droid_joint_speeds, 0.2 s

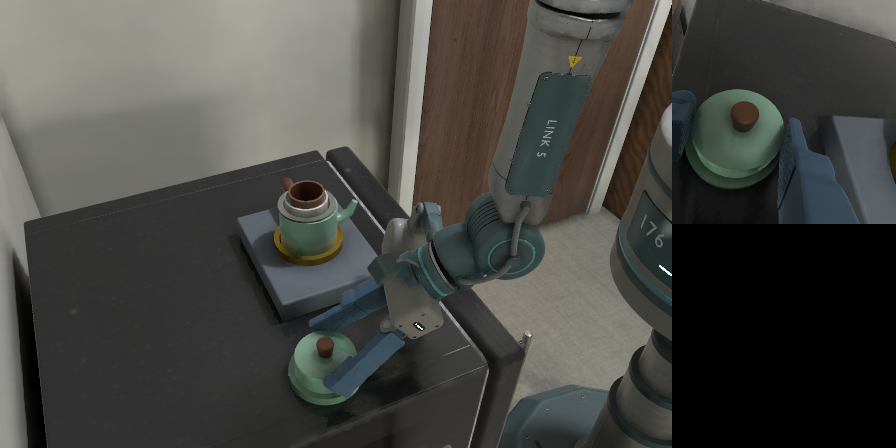R joints -6 56 119 -157 48 -10, 656 -6 41, 77 -21 -60, -19 -98 10, 74. Torso joints 287. Base. Camera 792 487 635, -23 -74 -64, -96 29 0

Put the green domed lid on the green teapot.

[0.00, -0.14, 0.07, 0.03, -0.03, -0.04, 0.29, 0.000, 0.000, 0.000, 0.00]
